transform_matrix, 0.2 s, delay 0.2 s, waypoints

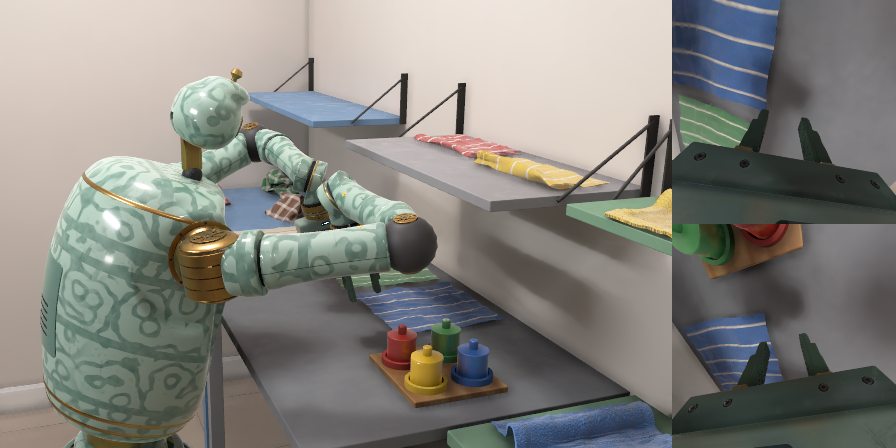R 481 -87 876, 25 -1 -97, -97 6 -25, 43. L 490 91 877, 26 -2 -97, -96 5 -26, 43. Base. Camera -149 -1397 1408, 38 89 -26, 92 -39 1
right matrix: -0.057 -0.965 0.255 0.481 -0.998 0.057 -0.007 -0.087 -0.008 -0.255 -0.967 0.876; gripper: 0.043
left matrix: -0.055 -0.964 0.261 0.490 -0.999 0.052 -0.016 0.091 0.002 -0.261 -0.965 0.877; gripper: 0.043
base: 0.000 0.000 0.000

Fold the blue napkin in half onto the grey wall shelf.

right matrix: -0.058 -0.966 0.251 0.500 -0.998 0.058 -0.008 -0.090 -0.007 -0.251 -0.968 0.851
left matrix: -0.057 -0.965 0.256 0.510 -0.998 0.054 -0.018 0.088 0.003 -0.257 -0.967 0.850
base: -0.001 0.000 0.000
